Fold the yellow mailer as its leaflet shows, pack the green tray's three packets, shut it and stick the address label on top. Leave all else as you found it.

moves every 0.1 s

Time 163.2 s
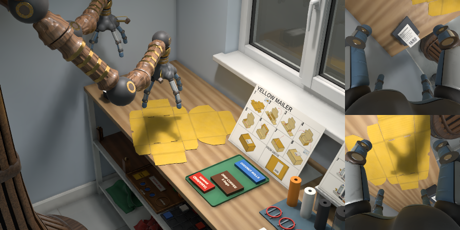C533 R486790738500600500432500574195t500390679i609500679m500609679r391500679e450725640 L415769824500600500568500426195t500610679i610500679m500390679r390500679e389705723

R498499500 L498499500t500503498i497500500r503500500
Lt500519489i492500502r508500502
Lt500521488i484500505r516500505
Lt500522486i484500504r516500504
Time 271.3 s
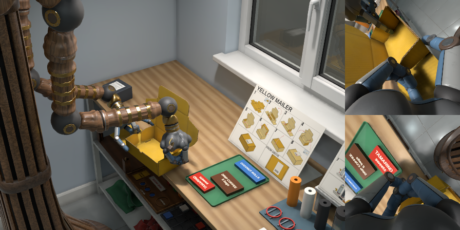C533 R508828651521594473442534574071t500524642i475498601m500615677r526512610e400747625 L460832709557550435421509439170t500578680i475503612m500389678r524489615e344748703

Lm500502500
Lm501504501
Lt500499497
Lt500486499m501501499
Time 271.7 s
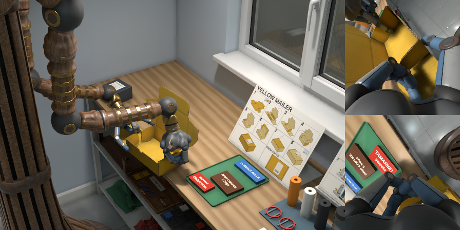C533 R508828651521594473443534574072t500523643i475498600m500615677r526512610e400747625 L460832709557550435421509439168t500577680i475503612m500390678r524489615e344748703

Lt500484499m501498498
hold
Lt500491500m501503500
Lt500495500m501508503
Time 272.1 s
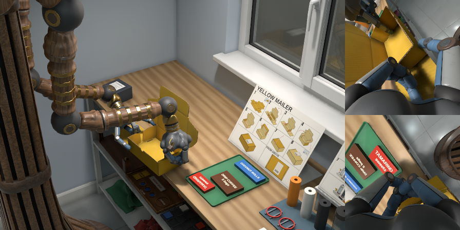C533 R508828651521594473443534574071t500524643i475498600m500614677r526512610e400747625 L460832709556550434421509439161t500568679i475503612m500387676r524489615e344748703

hold
hold
hold
hold
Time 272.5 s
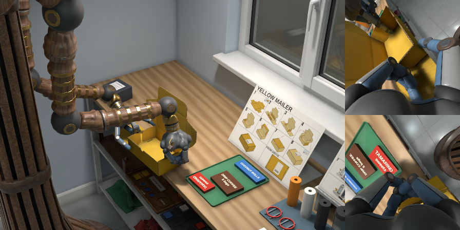C533 R508828651521594473443534574071t500524643i475498601m500614677r526512610e400747625 L460832709556550434421509439158t500568679i475503612m501391677r524489615e344748703

Lt500493498m499508502
Lt500491498m498509502
Lm497511503
Lm497512503
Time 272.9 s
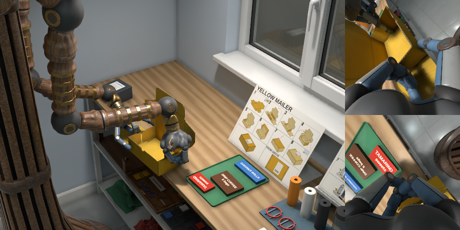C533 R508828651521594473443534574071t500524642i475498601m500614677r526512610e400747625 L460832709557550435421510439152t500566679i475503612m500394678r524489615e344748703

Lm498514503
Lm498514503
Lm499515503
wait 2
R498502500
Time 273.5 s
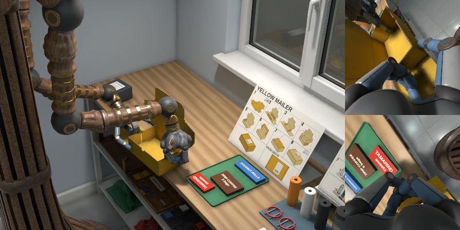C533 R508828651521594473443534574071t500524643i475498600m500614677r526512610e400747625 L460832709557550435421510439151t500567679i475503612m499397678r524489615e344748703

R498497501
R499495500
R501494498
R502495495497500498500
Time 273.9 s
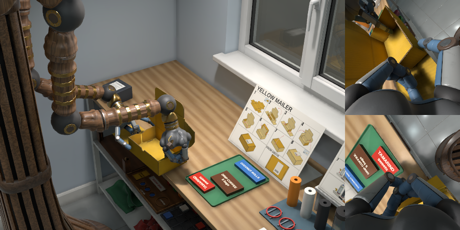C533 R508826651524592469443539573071t500524642i475498601m500615677r526512610e400747625 L460832709557550435421510439151t500568679i475503612m500397678r524489615e344748703

R504497493497500498500
R505499493498500498500
R505499492
hold
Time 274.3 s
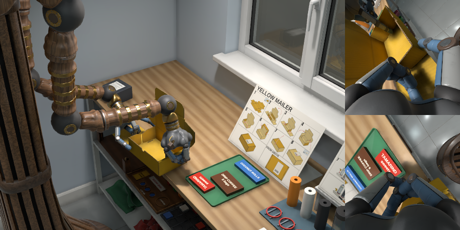C533 R510825649525591468444541572079t500524642i475498601m500622673r526512610e400747624 L460832708557550435421509439151t500568679i475503612m500398679r524489615e344748703

hold
hold
R502504496
R503508496499500499500
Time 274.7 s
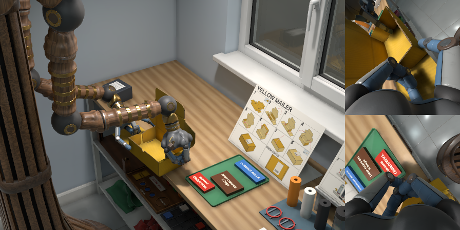C533 R510826649525591468444541572079t500524643i475498600m500623673r526512610e400747624 L460832708557550434421509439151t500568679i475503612m500398679r524489615e344748703

R500506500500500500500
R496504504501500501500
R494501506503500502500e498499504
R493495507504500503500
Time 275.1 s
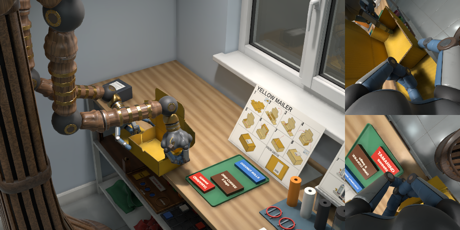C533 R508827651522594472442535574071t500524643i475498600m500614677r526512610e400747625 L460832709557550435421509439151t500568679i475503612m500398679r524489615e344748703

R496480505504500503500
R499464503503500502500
R502453501500500500500
R505450499497500498500e507501499
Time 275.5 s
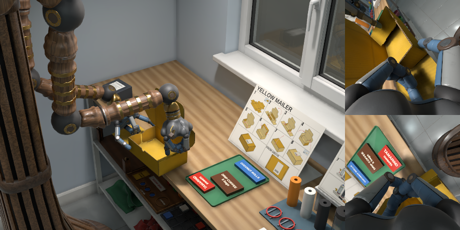C533 R508813653520595475442532575068t500524642i475498600m500611678r526512610e400747625 L460832709557550435421509439150t500568679i475503612m500398679r524489615e344748703

R507464494493500495500
R507481491489501492500
R504492494492501494500
R501497497497500498500
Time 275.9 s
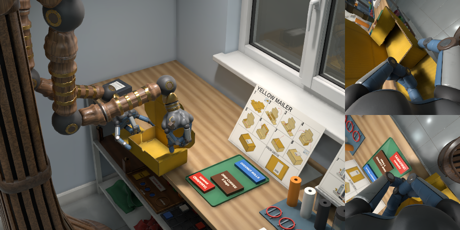C533 R511802650528589464446545571067t500524642i475498600m500610679r526512610e401747625 L460832709557550435421509439150t500568679i475503612m500398679r524489615e344748703

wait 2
Rm500499499
Rm500495501
Rm500494501
Rm500493502
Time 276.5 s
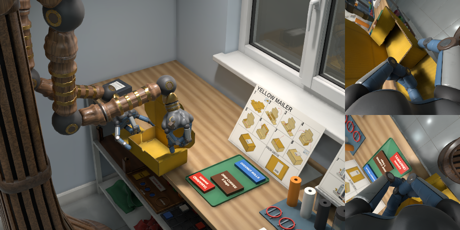C533 R511802649528589464445545570062t500524643i475498600m500605679r526512610e401747624 L460832709557550435421509439150t500568679i475503612m500398679r524489615e344748703

Rm500493501
Rm500494501
Rm500495500
Rm500495500
Rm500495500
Rm500495500
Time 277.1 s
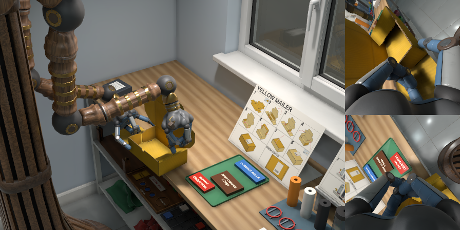C533 R511802649528589464445545570051t500524643i475498600m500595680r526512610e401747624 L460832709557550435421509439150t500568679i475503612m500398679r524489615e344748703

Rm500495500
Rm500495500
Rm500495500
Rm500495499
Rm500495499
Rm500496499
Rm500496499
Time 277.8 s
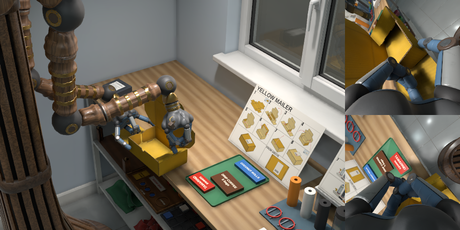C533 R511802649528589464445545570041t500524642i475498600m500584679r526512610e401747624 L460832709557550435421509439150t500568679i475503612m500398679r524489615e344748703

R498499501
R492498507498500498500
R485496515495500496500
R477495525492500494500
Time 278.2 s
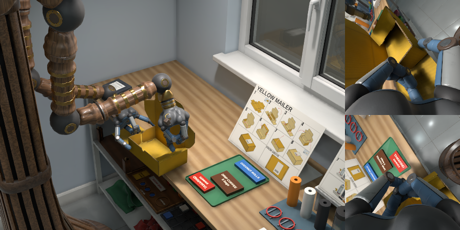C533 R507801654531586460447551568039t500524642i475498600m500582679r526512610e399747625 L460832709557550435421509439150t500568679i475503612m500398679r524489615e344748703

R471496531489500492500
R472507531488500491500e502501500
R478519526489500491500e511502500
R488525514492500494500e515502498
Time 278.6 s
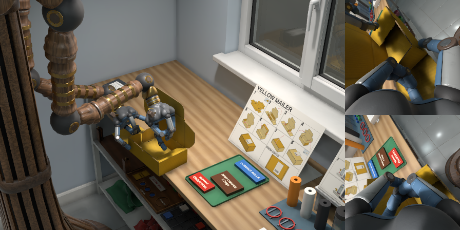C533 R497806666542573446455568558039t500524643i475498600m500582679r526512610e399747624 L460832709557550435421509439150t500568679i475503612m500398679r524489615e344748703

R497527502495500497500
R503525494
R506520490
R506515490m500501500
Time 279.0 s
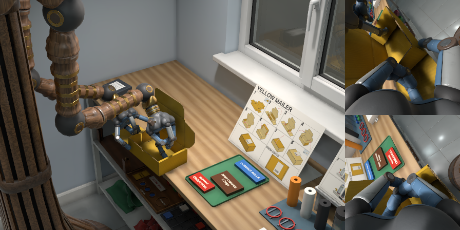C533 R498816664543571444457571556038t500524643i475498600m500582679r526512610e404748623 L460832709557550435421509439150t500568679i475503612m500398679r524489615e344748703

R506511490m500502501
R506507490
R506505491
R505504492
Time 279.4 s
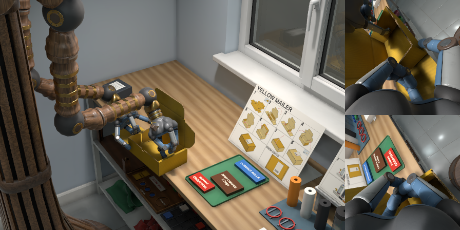C533 R501819661543572445456570556040t500524642i475498600m500584679r526512610e403748623 L460832709557550435421509439150t500568679i475503612m500398679r524489615e344748703

R505504492m499498501
Rm499496500
Rm500495500
Rm500493500
Rm500492500
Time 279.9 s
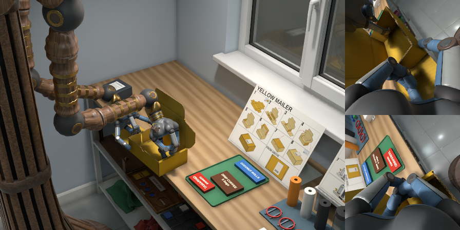C533 R502820660542572445455569557040t500524642i475498600m500583678r526512610e403748623 L460832709557550435421509439150t500568679i475503612m500398679r524489615e344748703

Rm500491501
R503501495
R504502493m500491502
R504502494
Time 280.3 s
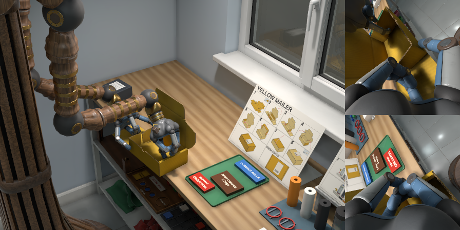C533 R502820659542573446455569557039t500524642i475498600m500582678r526512610e402748623 L460832708556550434421509439150t500568679i475503612m500398679r524489615e344748703

R503502495498500498500m500492503
Rm500493503
Rm500495502
Rm500496502
R502503495m500497501
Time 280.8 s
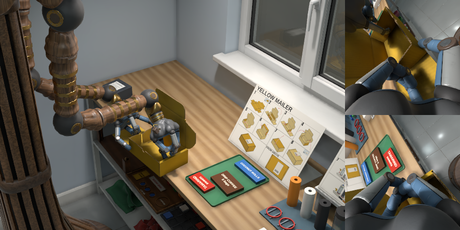C533 R502820659542573446455568557037t500524642i475498600m500581680r526512610e402747623 L460832708556550434421509439150t500568679i475503612m501398679r524489615e344748703

R502506495m500499500
R502508495m499500499
R502507495m500501499
R502508495i501502509m499502499
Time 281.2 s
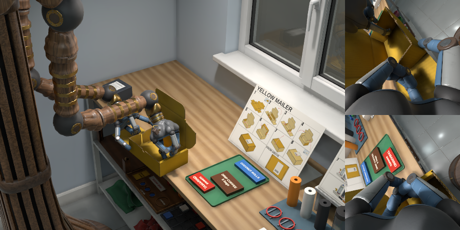C533 R502821659543573446455568557039t500524640i475498600m500582678r526511609e402747623 L460832708556550434421509439150t500568679i475503612m501398679r524489615e344748703

hold
Rm499500501
Rt500511480m500499502
Rt500511482m500496503
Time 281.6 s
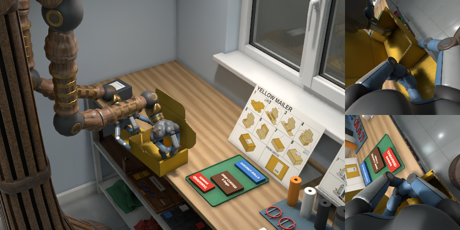C533 R502822659543573447455568557041t500524640i475498599m500584679r526511608e403748623 L460832708556550434421509439150t500568679i475503612m501398679r524489615e344748703

R502508495i501502509m500494504
R502510495m500493503
R502511495t500510482m500492501
R502513494
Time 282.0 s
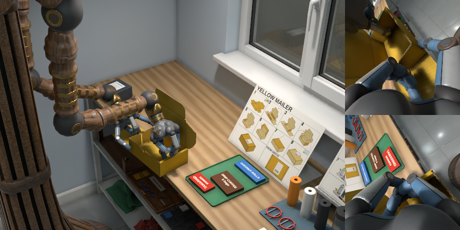C533 R502822660542574447454568558039t500524640i475498599m500582680r526511608e403748623 L460832708556550434421509439150t500568679i475503612m501398679r524489615e345748703

Rm500496499
Rt500511483i501502509m500498498
R502512494m500500498
Rm500500498
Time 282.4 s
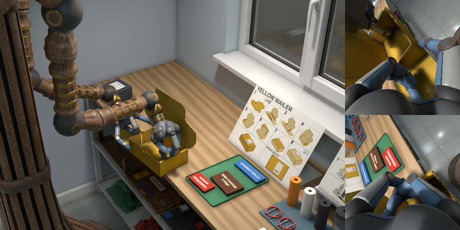C533 R503822659542574448454567558040t500524638i475498599m500583678r527511607e403748623 L460832708556550434421509439150t500568679i475503612m501398679r524489615e345748703

Rm500499500
Rm500497501
Ri501502509m500496503
R502515494m499494504
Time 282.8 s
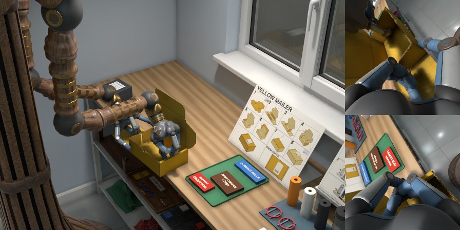C533 R503822659542574447454567558040t500524638i476498598m500583678r527511607e403748623 L460832708556550434421509439150t500568679i475503612m501398679r524489615e345748703

R501516495
R501518494m499494503
R501519494m499494502
Rm499494500
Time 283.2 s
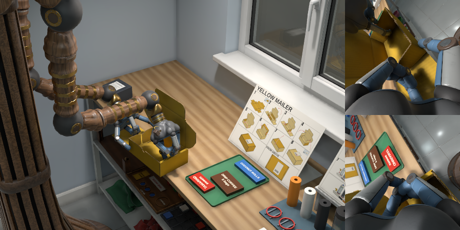C533 R503822660542575449454566559039t500523638i476497598m500582680r527511606e403748623 L460832708556550434421509439150t500568679i475503612m500398679r524489615e345748703

Rt500510485i501503509m499496499
R501518494t500511484m498498498
R501518494m498499498
R501515494
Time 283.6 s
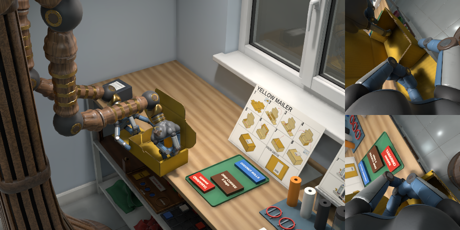C533 R503823659541575449454566559040t500524637i476497597m500583678r527511606e403748623 L460832708556550434421509439150t500568679i475503612m500398679r524489615e345748703

R501509494t500510486i501503509m498498500
R501503494m498497502
R501499494t500511484m499495503e501500501
R502495493m499494503
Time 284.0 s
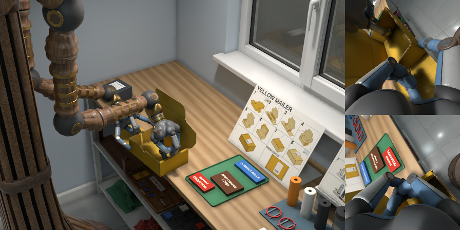C533 R503822659542573447454568558041t500524639i476498598m499585679r527511607e402748623 L460832709556550434421509439150t500568679i475503612m501398679r524489615e344749703

R502493493t500510483m500493503
R502494494m501490502
Rm502485501
Ri500502508m503485501
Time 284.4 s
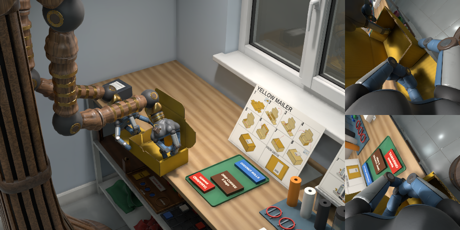C533 R503820658543572446455569557044t500524641i476498598m499588680r527511608e401748624 L460832708556550434421509440150t500568679i475503612m501398679r524489615e344748703

Rm504485501
Rm504485501
hold
R501501496m500485501
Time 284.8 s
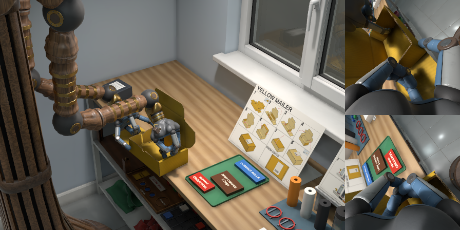C533 R503820658543572446455569557043t500524641i476498598m502587679r527511608e401747624 L460832708556550434421509440150t500568679i475503612m501399679r524489615e344748703

R501504496m498485501
R502507496m496485501
R502508497m494485501
R502508496m493485501
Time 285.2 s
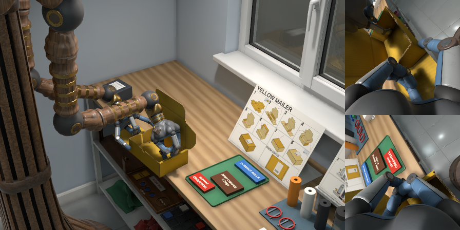C533 R503821658543572446455569557043t500524641i476498598m501586679r527511608e402748623 L460832708556550434421509440150t500568679i475503612m500398679r524489615e344748703

R501508496m492485501
Ri500502508m491485500
Rm491485500
Rm490485500
R501508496m491485500
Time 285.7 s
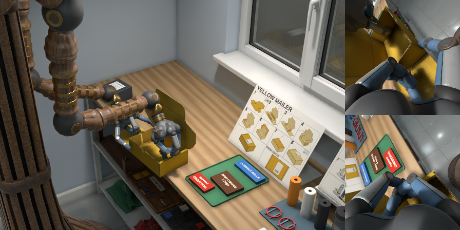C533 R503821658542574447454567558042t500524640i476498598m499585679r527511607e402748623 L460832708556550434421509439150t500568679i475503612m500398679r524489615e344748703

R501512496m492485500
R500514496t500511478m493485500
Rt500511479m494485500
R500513496m495485501
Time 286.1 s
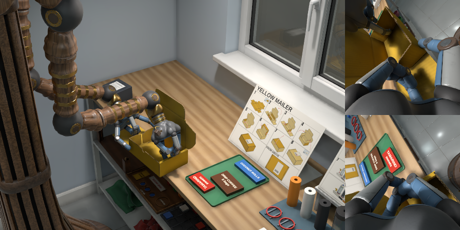C533 R503822658541575448453566558042t500523638i475497598m499585678r527511606e402748623 L460832708556550434421509439150t500568679i475503612m500398679r524489615e345748703

hold
Rm496487501
Rm499485500
hold
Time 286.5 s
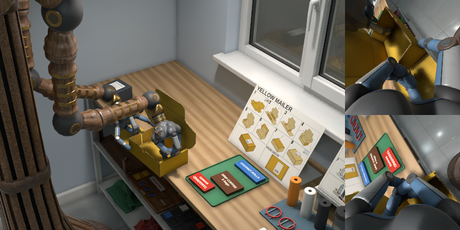C533 R503822658541575448453566559042t500523638i475497598m500584678r527511606e402748623 L460832708556550434421509439150t500568679i475503612m500398679r524489615e344748703

hold
hold
hold
hold
hold
